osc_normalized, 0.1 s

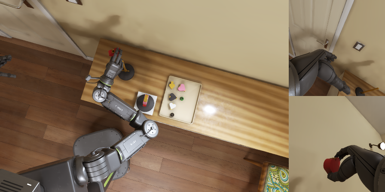R 526 -399 425, 84 -47 -29, 1 -52 86, 45, tips 14 11 105, 20 68 105, 6 68 105, -8 35 47, -18 35 43. L 564 38 490, 2 -85 -53, -97 -15 20, 81, tips 13 10 103, 18 -89 104, 3 -89 105, -11 -90 102, -24 -88 86. Base. Camera 192 -432 1357, 12 -4 -99, -27 -96 1

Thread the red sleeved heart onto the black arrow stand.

[0.008, -0.017, -0.099, 0.072, -0.029, -0.071, 0.25, -0.006, -0.005, 0.000, 0.000, 0.000, 0.000, 0.000, 0.000, 0.000, -0.006, 0.011, -0.004, 0.000, 0.000, 0.000, 0.000, 0.000, 0.000, 0.000, 0.000, 0.000, -1.00, 0.000, 0.000, 0.000, 0.000, 0.000, 0.000, 0.000, 0.000, 0.000, 0.000, 0.000, 0.000, 0.000, 0.000, 0.000, 0.000, 0.000, 0.000]
